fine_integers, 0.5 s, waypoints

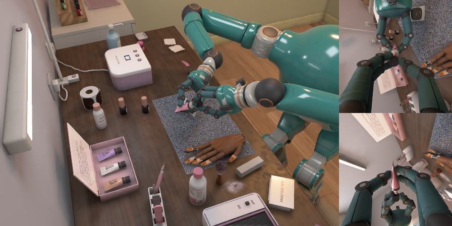R 616 -169 155, 91 37 -18, -35 49 -80, 6, tips 0 -15 145, 12 6 145, -12 11 145. L 607 -103 199, 21 -81 -55, -24 50 -83, 9, tips 0 13 145, 12 -13 147, -12 -14 146. Camera 1111 417 818, -44 -60 -67, -77 63 -5
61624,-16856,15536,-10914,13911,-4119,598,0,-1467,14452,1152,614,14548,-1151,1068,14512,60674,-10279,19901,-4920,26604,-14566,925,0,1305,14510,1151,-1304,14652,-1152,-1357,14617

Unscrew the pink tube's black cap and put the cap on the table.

61850,-17237,15398,-11474,14078,-4123,0,0,633,13452,1151,-886,13848,-1151,-631,13708,60383,-9506,19936,-4223,26876,-13987,0,0,204,14110,1152,-360,14318,-1152,-303,14196
